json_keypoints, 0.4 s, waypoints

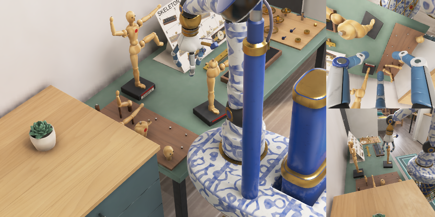R 399 -144 1016, 7 0 -100, 23 97 2, 61, tips 0 -39 147, 33 19 147, -34 19 147. Base. Camera -543 1024 2121, 52 -55 -65, -77 -63 -8
{"arm": {"points": [391.3, -144.1, 1135.3, 390.0, -183.5, 1014.9, 408.7, -104.4, 1016.2], "thumb": [0.0, -38.9, 146.9], "index": [33.1, 19.4, 146.6], "middle": [-33.7, 19.1, 146.6]}, "base": [0.0, 0.0, 0.000]}

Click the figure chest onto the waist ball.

{"arm": {"points": [450.9, -38.8, 1048.6, 438.6, -75.7, 927.9, 470.6, -0.8, 929.3], "thumb": [0.0, -38.2, 146.7], "index": [32.9, 18.9, 146.5], "middle": [-33.3, 18.9, 146.7]}, "base": [-0.1, 0.0, 0.000]}
